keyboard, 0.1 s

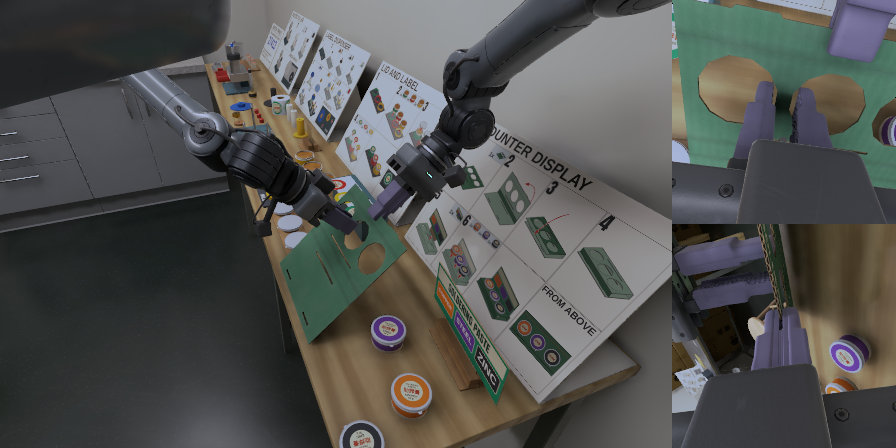R 68 396 576, -69 69 -24, 65 73 23, 1. L 12 426 592, 65 72 23, 34 0 -94, 18. Base. Camera 558, -1 59 81, 100 1 0

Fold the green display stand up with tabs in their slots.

R> x1 L> z14
